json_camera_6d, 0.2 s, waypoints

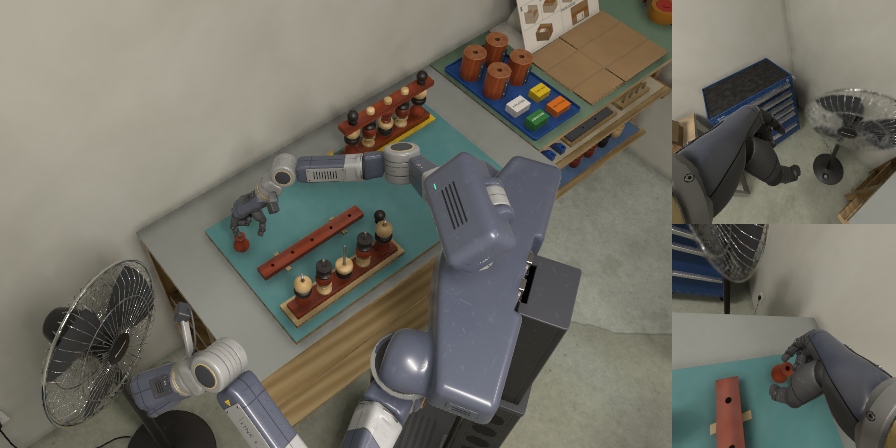R -240 24 1834, 2 72 70, -100 3 0, 27, tips 15 18 124, 15 76 125, 7 44 74, -10 40 66, -21 39 59. L -325 286 1206, -17 21 96, 92 -32 23, 37, tips 15 -11 124, 15 -83 126, 6 -43 74, -10 -40 66, -21 -39 59. Base. Camera 1650, 1 -57 -82
{"right": {"position": [-0.240, 0.024, 1.834], "rotation": [0.017, 0.697, -0.717, -1.000, 0.030, 0.005], "gripper": 0.027, "thumb": [0.015, 0.018, 0.124], "index": [0.015, 0.076, 0.125], "middle": [0.007, 0.044, 0.074], "ring": [-0.010, 0.040, 0.066], "little": [-0.021, 0.039, 0.059]}, "left": {"position": [-0.325, 0.286, 1.206], "rotation": [-0.358, -0.923, 0.143, 0.919, -0.321, 0.229], "gripper": 0.037, "thumb": [0.015, -0.011, 0.124], "index": [0.015, -0.083, 0.126], "middle": [0.006, -0.043, 0.074], "ring": [-0.010, -0.040, 0.066], "little": [-0.021, -0.039, 0.059]}, "base": [0.000, 0.000, 0.000]}

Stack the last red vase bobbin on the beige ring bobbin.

{"right": {"position": [-0.270, 0.018, 1.859], "rotation": [-0.082, 0.721, -0.688, -0.997, -0.068, 0.046], "gripper": 0.027, "thumb": [0.015, 0.018, 0.124], "index": [0.015, 0.076, 0.125], "middle": [0.007, 0.044, 0.074], "ring": [-0.010, 0.040, 0.066], "little": [-0.021, 0.039, 0.058]}, "left": {"position": [-0.325, 0.286, 1.206], "rotation": [-0.359, -0.922, 0.143, 0.919, -0.322, 0.228], "gripper": 0.037, "thumb": [0.015, -0.011, 0.124], "index": [0.015, -0.083, 0.126], "middle": [0.006, -0.043, 0.074], "ring": [-0.010, -0.041, 0.066], "little": [-0.021, -0.039, 0.059]}, "base": [0.000, 0.000, 0.000]}
